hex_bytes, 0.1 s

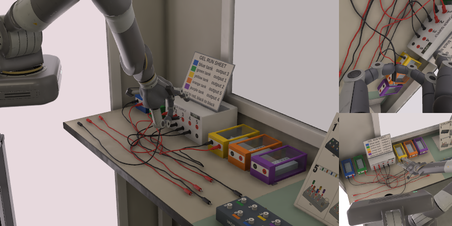R -7 639 1584, 36 85 38, 31 -49 81, 0, tips 0 -13 157, 30 96 176, 0 8 160, -30 96 176. Base. Camera 1590, -1 36 93, 100 1 0

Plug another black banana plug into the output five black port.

82486B8727DC88F709FFF800800800800800800800800800800800800800800800
